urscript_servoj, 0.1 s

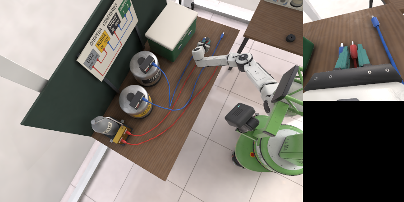R joints 54 64 -112 58 20 -84 -57, 864 -436 18, 1 -85 -53, -100 -1 0, 24. Torso joints 403. Base. Camera 627 428 1436, 27 -15 -95, -86 -49 -16
servoj([0.9468, 1.1131, -1.9520, 1.0188, 0.3460, -1.4580, -0.9995])
rq_move(191)
set_torso([0.403])
set_base([0.000, 0.000, 0.0000])

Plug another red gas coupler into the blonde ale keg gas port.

servoj([0.9457, 1.1121, -1.9520, 1.0151, 0.3481, -1.4537, -1.0000])
rq_move(254)
